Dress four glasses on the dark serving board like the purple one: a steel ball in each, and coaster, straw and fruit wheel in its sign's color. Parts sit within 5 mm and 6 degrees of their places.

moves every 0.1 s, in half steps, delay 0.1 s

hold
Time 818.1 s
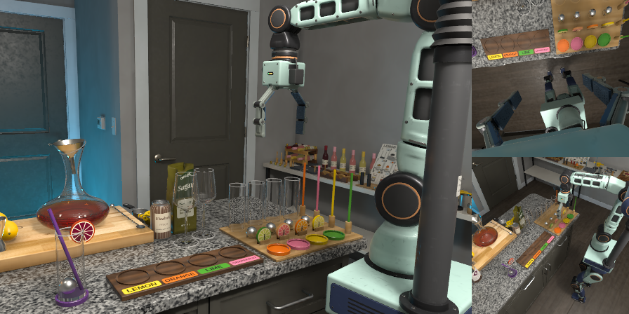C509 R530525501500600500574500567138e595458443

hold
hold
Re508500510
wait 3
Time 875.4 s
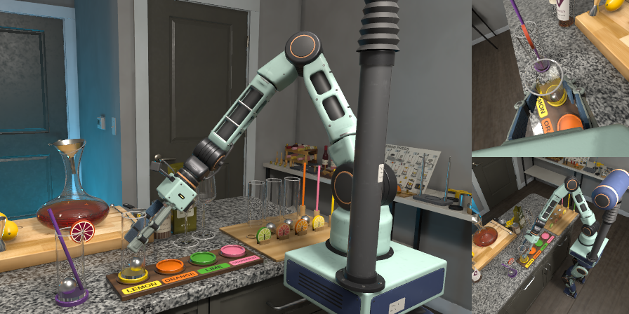C509 R441589483438573471458500591057e544473510

hold
hold
hold
R501504503500500500516
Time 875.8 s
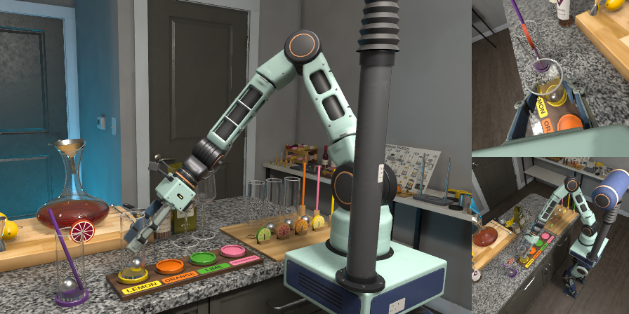C509 R441589483438574472459500591057e543473508

hold
hold
hold
hold
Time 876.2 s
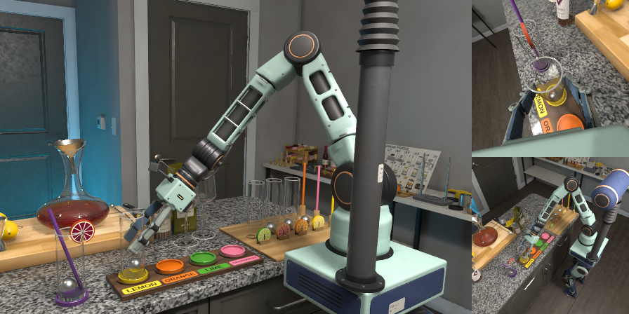C509 R441590483438574472459500591073e543473509

hold
hold
hold
R523474509
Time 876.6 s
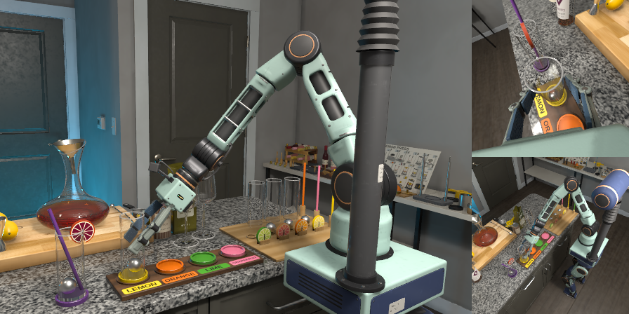C509 R441590483438574472458500591073e543473509

R548450522501502498500
R567448536499512495500
R575462550496524491500
R578484565496534488500
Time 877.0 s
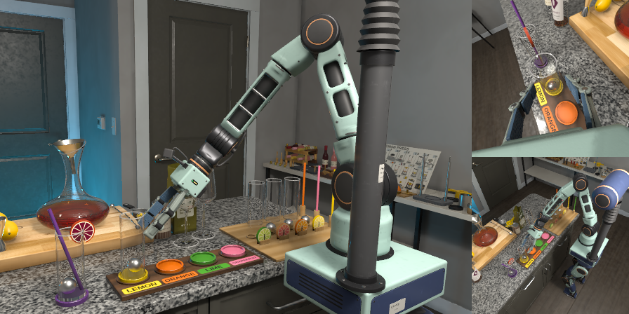C509 R451581489438575476464501593073e552465497

R581504572495536485500
R579514575495536485500
R579516578495538485500
R580516576495540485500
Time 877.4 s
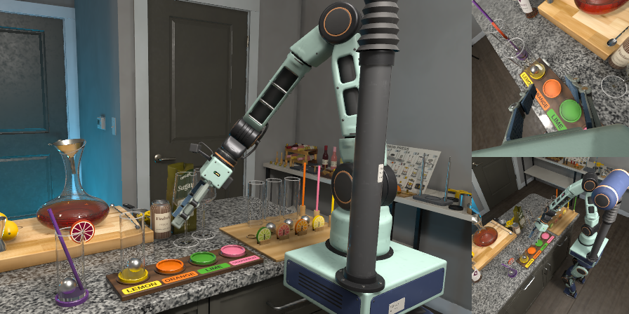C509 R468581505441580489491506599073e561460484

R581516574496538484500
R580518576498538485500
R580518576497538486500
R582518577495538485500
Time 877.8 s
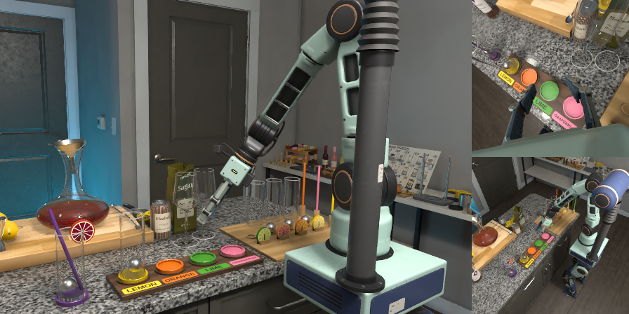C509 R485584521448586503520509598073e565459480

R582516577496538484500
R582516577496540484500
R582516577498540485500
R579516575498538485500
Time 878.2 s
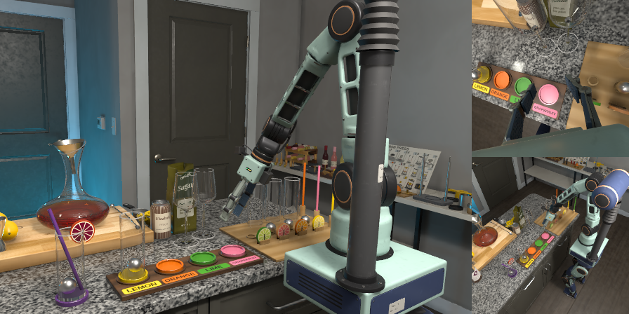C509 R502587537460591512547509588073e566459481

R580516576496538484500
R581514574496538484500
R581514574497538486500
R582516577497536486500
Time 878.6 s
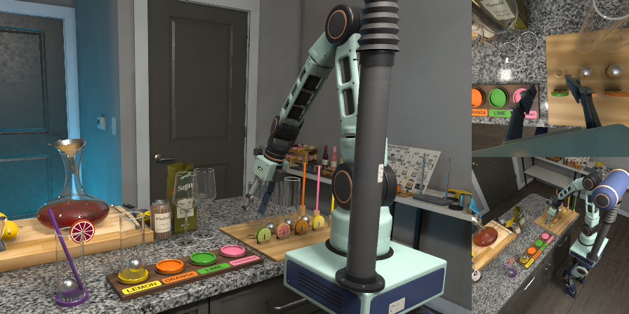C509 R519590553474595519571505571073e566460486

R575522573498530487500
R556536562501518491500
R534544544500506496500
R516530524
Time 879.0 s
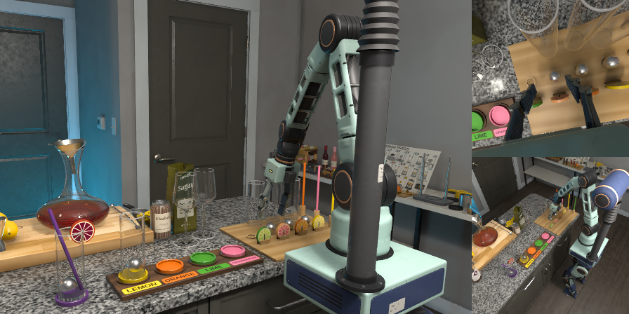C509 R533596568484597521582501557073e564463496

hold
R498500499
hold
R499506502500500500479
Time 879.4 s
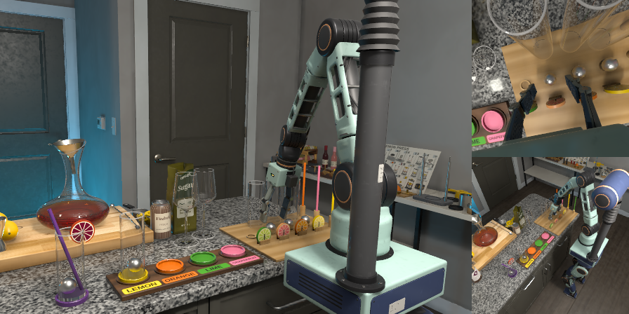C509 R534599570485597521582500557073e563464501

R494524506
R489542510
R489544510
R494534506
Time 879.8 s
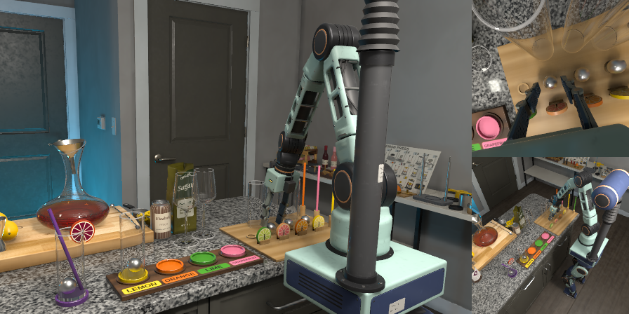C509 R533605571485597521582501557052e562466505

R496516502
hold
R500500500
hold
hold
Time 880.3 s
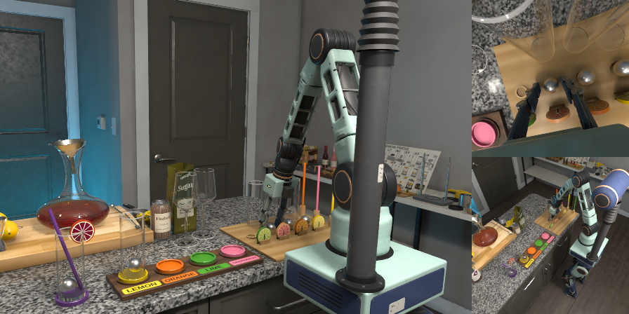C509 R532608572485597521582500557052e561469509

hold
R500500500500500500477
hold
hold
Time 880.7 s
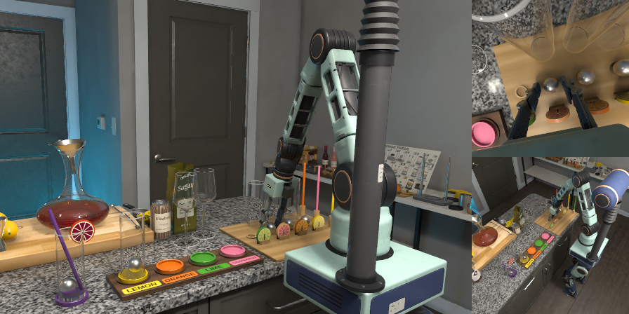C509 R532608572485597521582501557048e561469509

hold
hold
hold
R498500499500500500494
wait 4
R504470493498500499500
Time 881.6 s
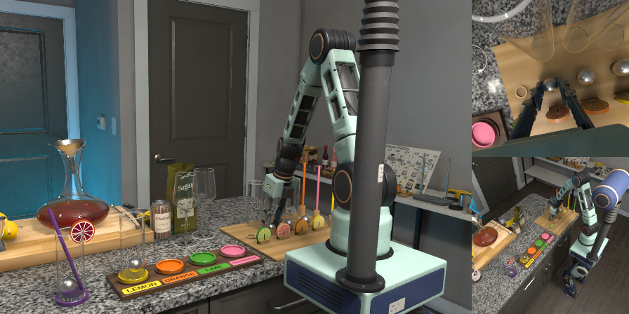C509 R532608572485597521582500557034e560469509

R510442483495500497500
R523436465491500495500
R536448452490500494500
R542462441488500493500
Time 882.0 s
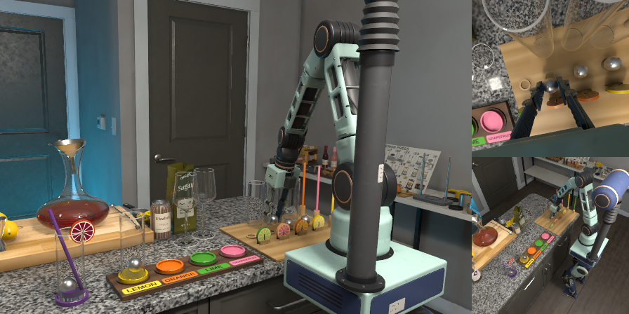C509 R535599568487597518582501557034e562464500

R540478440486500492500
R535510446487500490500
R529542459487500490500
R514562480486500492500
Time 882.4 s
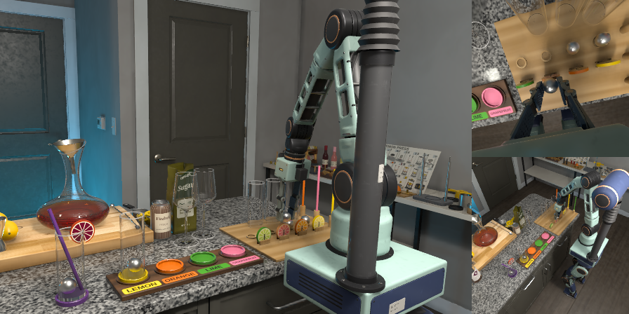C509 R543595556493599510582501557034e565461491

R501566498486500492500
R496550507492500493500
R497530505496500495500
hold
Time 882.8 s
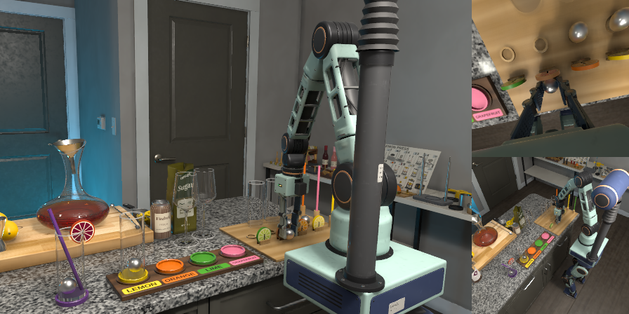C509 R545607554499600501582501557034e560466503

R500504500
hold
hold
R500504500500500500518
hold
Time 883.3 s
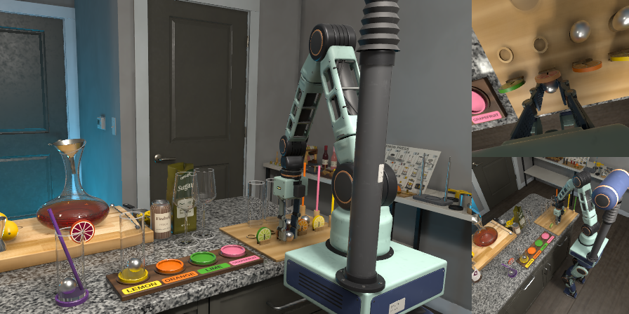C509 R545608554500600500582500557034e559467505

hold
hold
hold
hold
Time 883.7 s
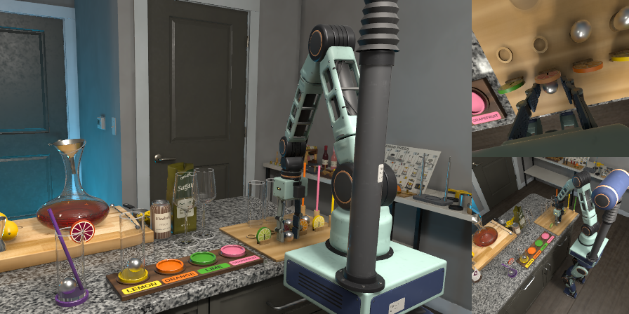C509 R545609554500600500582500557052e559467505

hold
hold
R499478502500500500521
R497454501
R493438503
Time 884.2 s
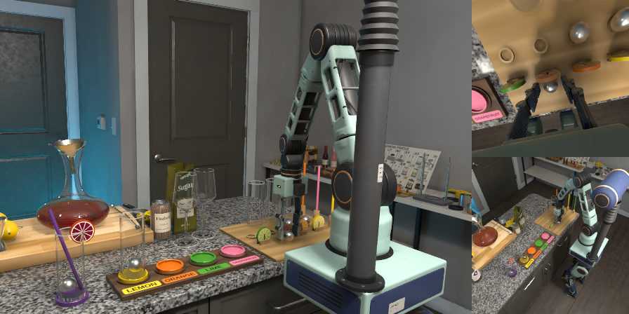C509 R544606554500600500582500557058e560466504

R487436506502502501500
R476434513509512501500
R466438517520522502500
R456444523530534504500
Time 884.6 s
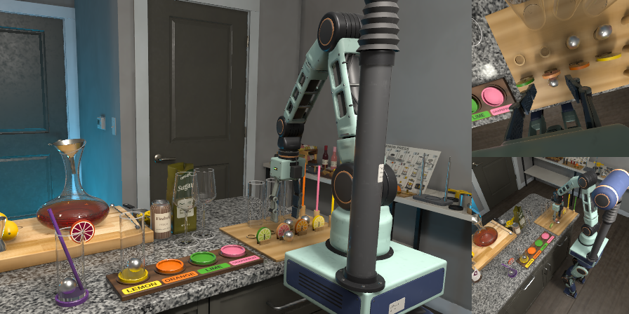C509 R541592556499600505586498552073e562462494

R454454526537542504500
R453462528537544504500
R449466528536544505500
R449470528536542505500e476500481
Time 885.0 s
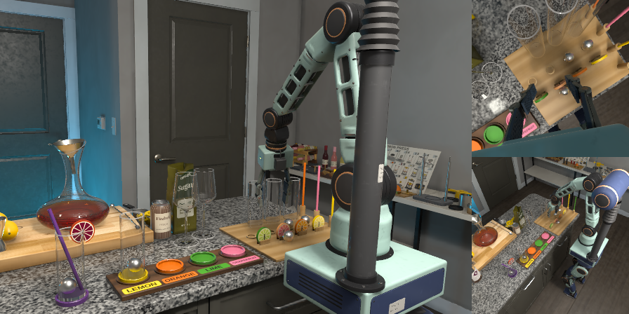C509 R531582562502595531597491523073e564459482

R448472529536542505500e462504486
R444472532539544505500e446508496
R443474536541546506500e430514505
R456486539539542505500
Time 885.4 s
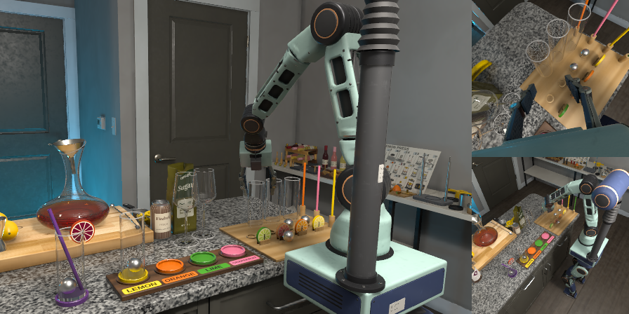C509 R519576568512583554599492489073e556460480

R472502539535536504500
R487510530523526504500
R498506515
R502502504503502502500
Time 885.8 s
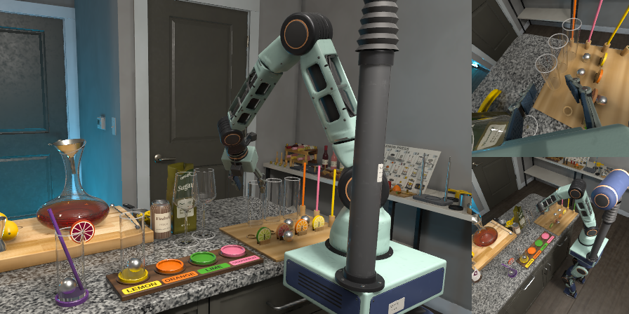C509 R514576575524571566594500465073e540465481

hold
hold
R508524521
R518548544
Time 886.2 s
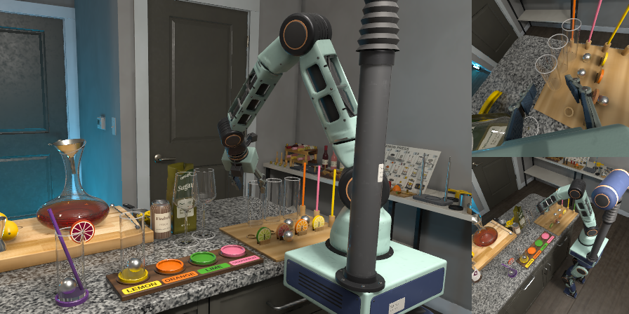C509 R514577576523571566594501466073e539465482

R522562557
R520560556
R517548545
R510532529
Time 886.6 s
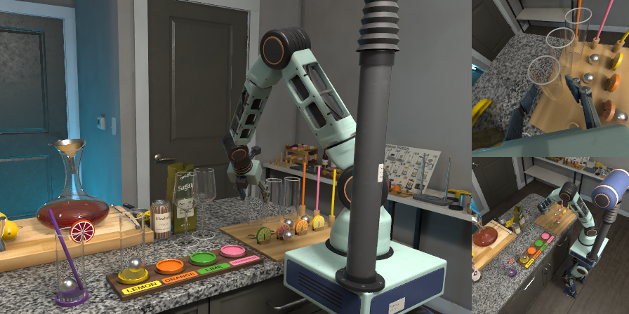C509 R519589587524571566594500465073e529472489

R507516516
R501504505
hold
hold
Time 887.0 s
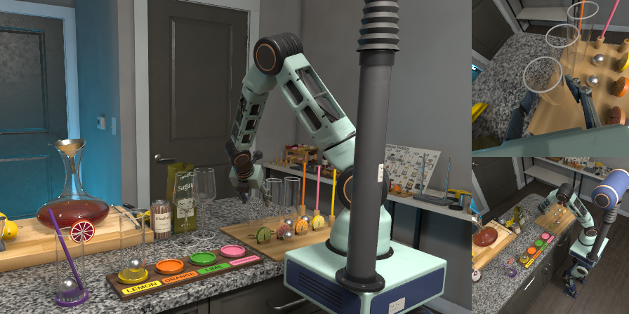C509 R520592590524571566594501465073e525475492

hold
hold
R500500500501500498460
R500500500501500498460
R500500500500500500460
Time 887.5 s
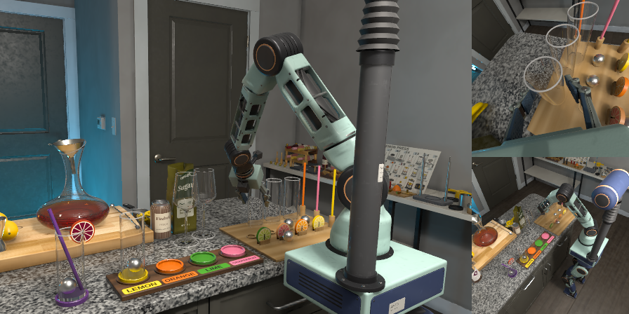C509 R519592590524571566594500466068e525475492

R500500500500500500460
R500500500500500500490
R500500500500500500490
R500500500500500500490
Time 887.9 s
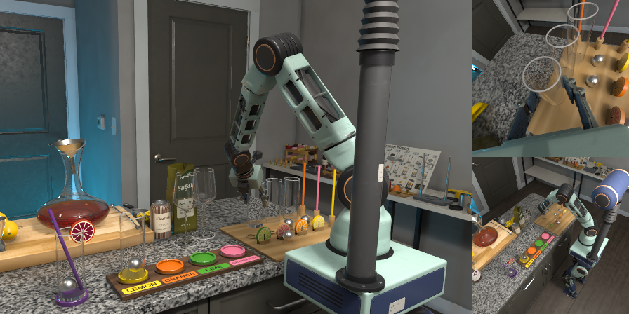C509 R520592590524571566594500465057e525475492

hold
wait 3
R497472489497500501500
R498446476491498499500
R506436462474490496500e604448497
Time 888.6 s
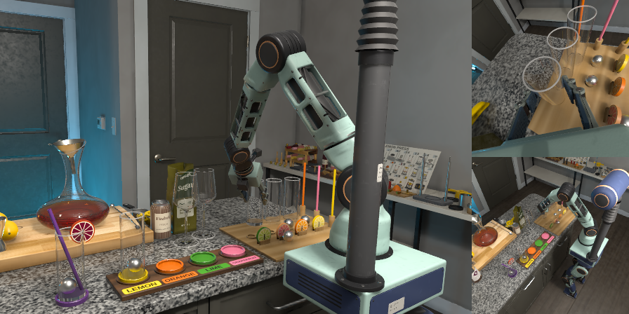C509 R519589588524572565594500466057e527474491

R513440454458482496500e623450508
R525450443446476496500e608462502
R537468427440472495500e581476493
R546492418439472494500e551490500
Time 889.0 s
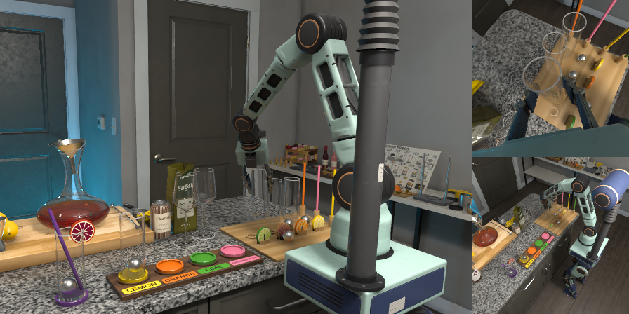C509 R523577577519588543597488481057e549464491

R552512421437472493500
R556526426437472493500
R557534427436470494500
R558534430438472495500
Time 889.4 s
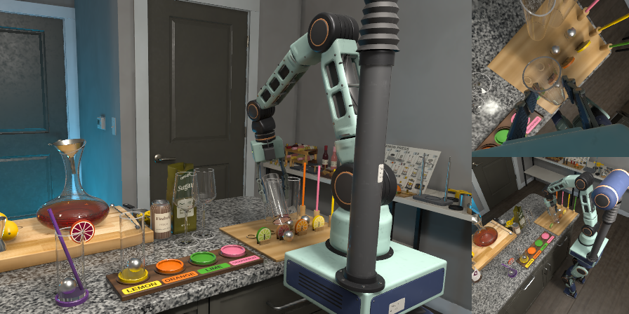C509 R535580561520598503597479510057e557463493

R558536430439472494500
R558538430438472491500
R560538431438472491500
R556546438440474492500
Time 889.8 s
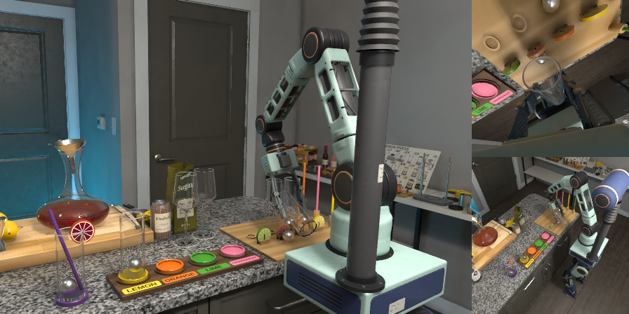C509 R548588546529589464591486539057e556468507

R550556444439474494500
R534562462452480495500
R516564484474488496500
R504546498
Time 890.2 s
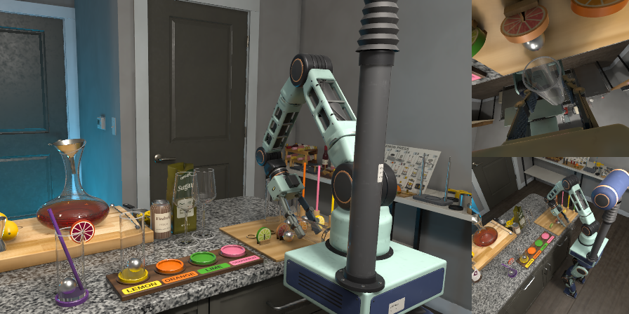C509 R557600536541568439583500556057e551483526

R500520500
hold
R500498500
hold
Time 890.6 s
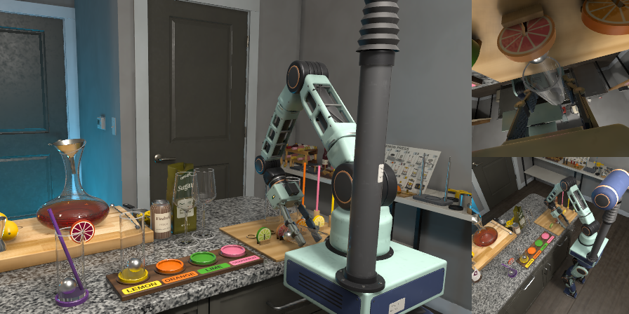C509 R557605536542567439582501557057e549487530

R496506507
R491514515
R486514520498500499500
R487506518
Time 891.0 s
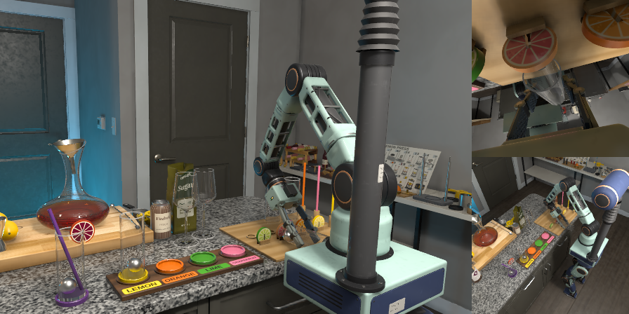C509 R556607538542567439582501557057e549489531

R487502518
R489500519
R489500519
R487500518
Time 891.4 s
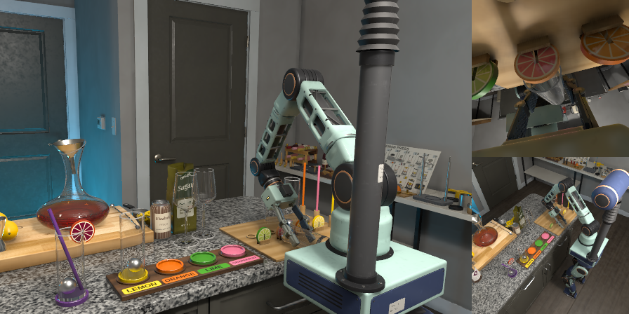C509 R553607542542567439582501557057e547492533

R490500513
hold
R499498502
hold
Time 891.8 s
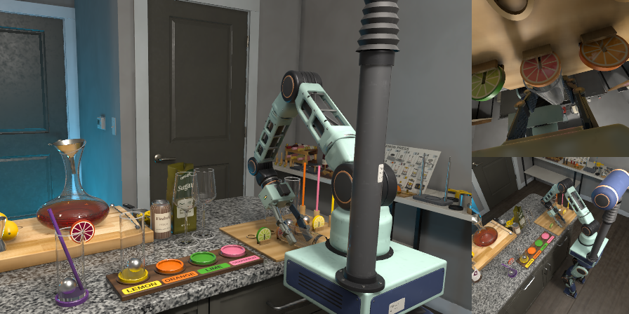C509 R552607544542567439582501557057e546493534

hold
R501500498503500502500
R502498497510500506500
R503494495514500508500
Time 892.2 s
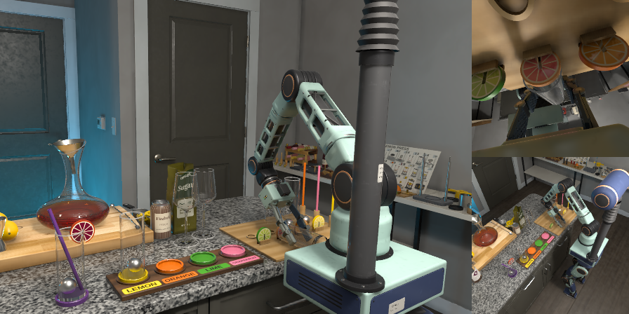C509 R552607544541569440582501557057e547493534

R502492497511500509500
R503492499506500506500
R503490499
R502490497502500501500
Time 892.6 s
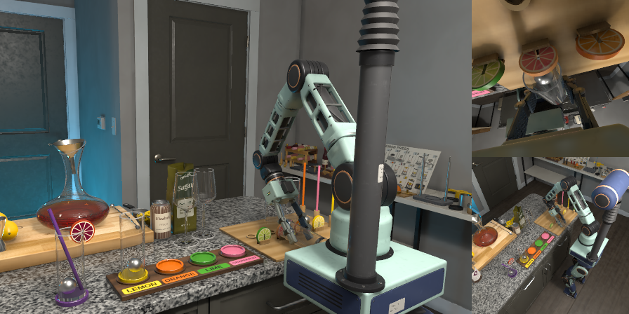C509 R552606543537575445582501557057e550486529

R500488496
R502484497502500501500
R503480495503500502500
R501476491506500510500
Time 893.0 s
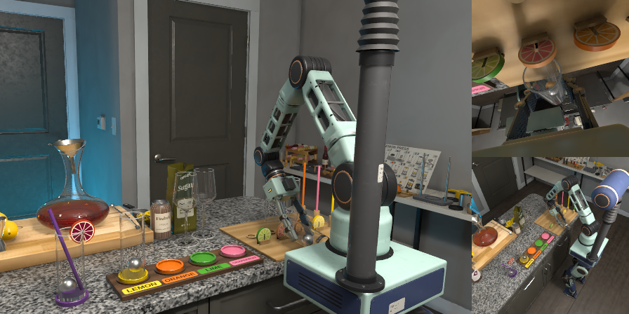C509 R553603542536577447582501557057e551484527

R495474485506498522500
R489468479508496533500
R484462476511494544500
R478462475513492548500
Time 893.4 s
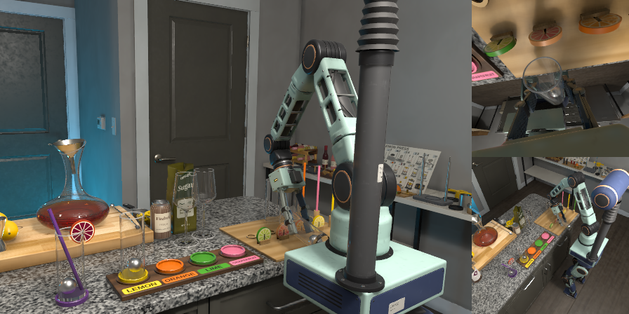C509 R551597539521586453579513559057e558475518

R471464474512490549500
R466466475512486549500
R461468476512484549500
R455474478512484549500
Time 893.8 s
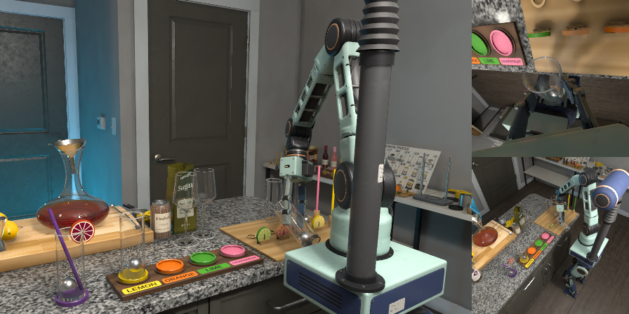C509 R545590533491592463565534568057e568464501

R451478477512482547500
R447482480511480544500
R443484482514480543500
R438488484514478543500
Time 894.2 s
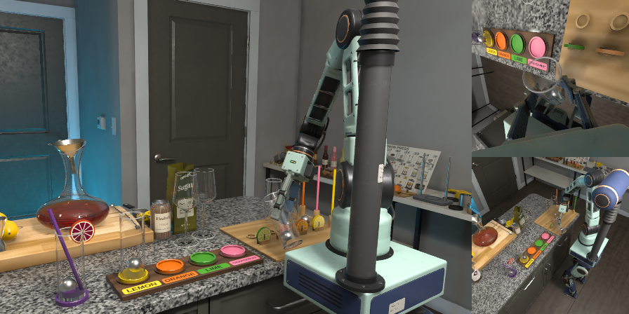C509 R534586528464588468541545579057e572461491

R433492483512476542500
R432494485511476539500
R428494485514476539500
R427496482516476535500
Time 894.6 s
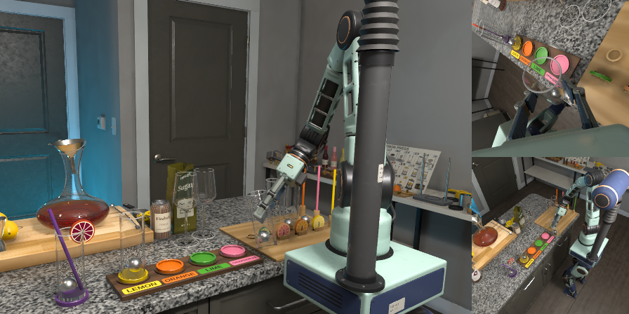C509 R519584525444576469512545589057e573461493

R426496479517476534500
R424496478517478531500e506514536
R422496474518478529500
R418496470519478527500
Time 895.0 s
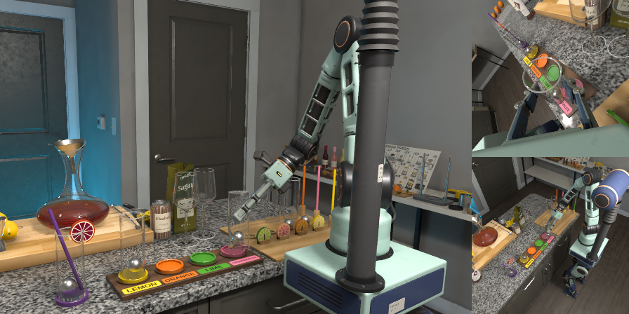C509 R503584520432566467487533593057e574463500

R416496466519478523500
R413498462518480517500
R410498456517482515500
R410498451515486509500
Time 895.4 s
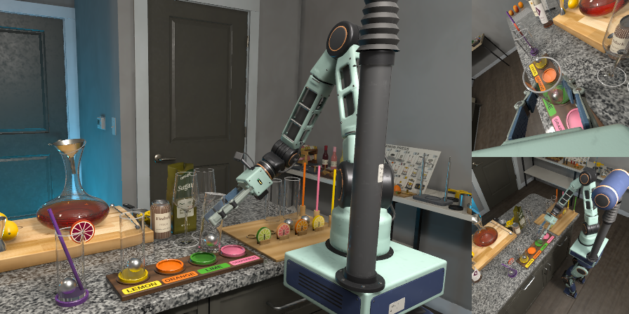C509 R485583512428559465468516593057e571466506

R410498448515488506500
R416500450514490504500
R433506460512492500500
R456506472508494498500
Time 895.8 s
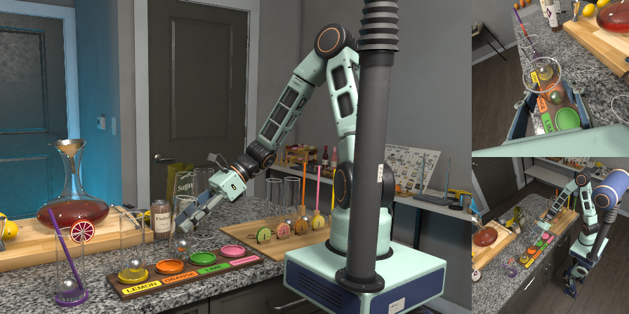C509 R467584502429561466460505592057e564468509

hold
hold
hold
R498500499
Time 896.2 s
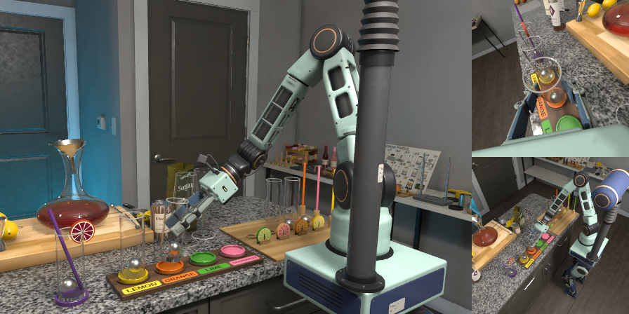C509 R464585499430562466458503591057e561468509

R498506496502500501500
R499514495
R499516497
R498516499501498498500
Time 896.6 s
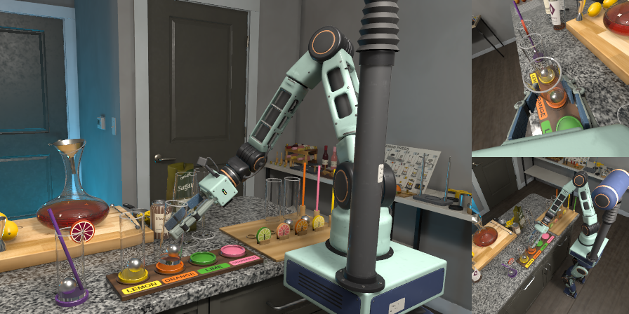C509 R463587499429562467458502591057e561469511

R497512498502500497500
R495506497504500493500
R494502494505500491500
R493502496507500492500
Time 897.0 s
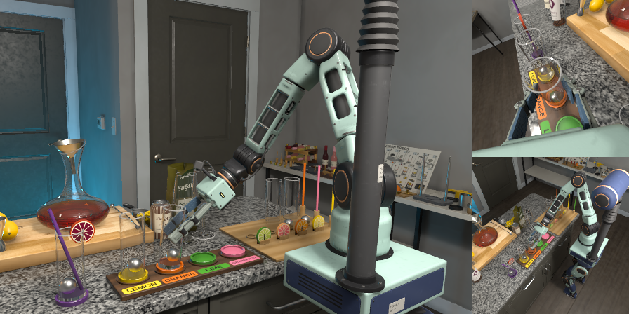C509 R462589498432566468458501591057e559470512

R496502495506500494500
R497502498503500495500
R497502498502500497500
R498502499502500497500
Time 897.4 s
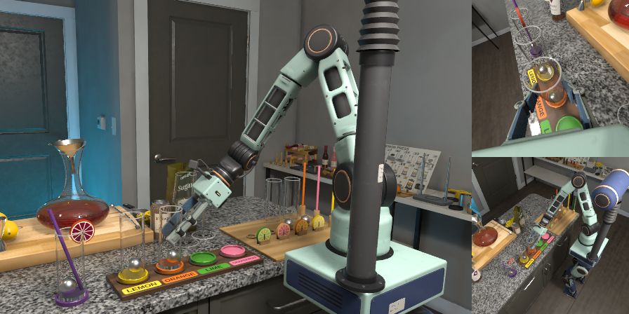C509 R461590497435570470458500591057e557469508

hold
R500502500
hold
hold
